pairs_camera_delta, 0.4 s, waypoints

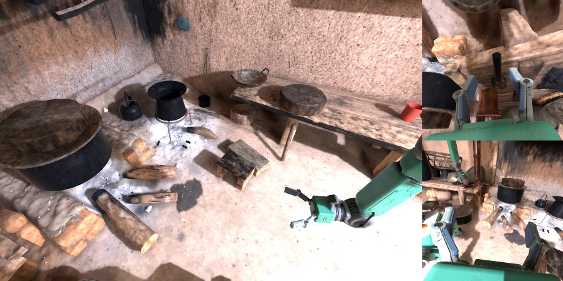R 260 223 660, -99 -5 16, 16 -60 79, 116. L -757 486 561, -35 49 80, -37 71 -60, 62. Base. Camera 829, 0 -72 -70

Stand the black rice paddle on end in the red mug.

R: position x=+0 y=+0 z=+0 rotation rx=+0.1 ry=-0.1 rz=+0.1 | L: position x=-26 y=+23 z=+32 rotation rx=-1.9 ry=-2.4 rz=+7.7 | base forward=+0 left=+0 turn_left=+0.0
